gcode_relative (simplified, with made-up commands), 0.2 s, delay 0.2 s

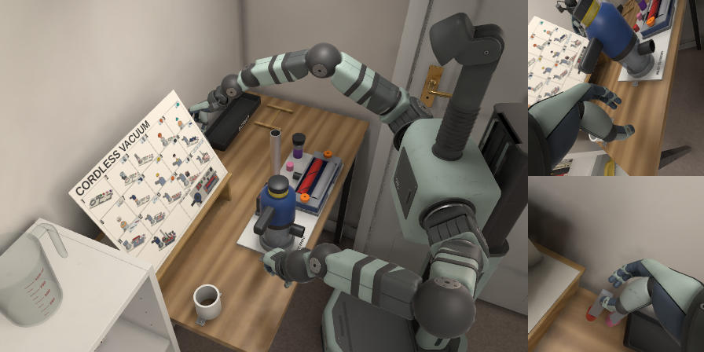R 697 -335 169, 21 35 -91, 85 -52 0, 27, tips 13 20 104, 20 59 105, 6 59 105, -8 33 56. L 446 181 142, -1 1 -100, -51 86 1, 42, tips 12 -12 104, 20 -66 105, 5 -66 105, -9 -34 56. Base. Camera 489 776 1092, -1 -70 -71, -100 1 0

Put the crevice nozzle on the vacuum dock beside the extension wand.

T1 G91 G1 X0.1 Y0.6 Z-6.9 A0.5 B-0.2 C2.5 S23.9
T1 M100 (thumb) -0.2 2.0 -0.1
T1 M100 (index) -0.3 -2.1 -0.5
T1 M100 (middle) 0.0 -2.0 0.0
T2 G91 G1 X0.0 Y0.0 Z0.0 A0.0 B0.0 C0.0 S41.6
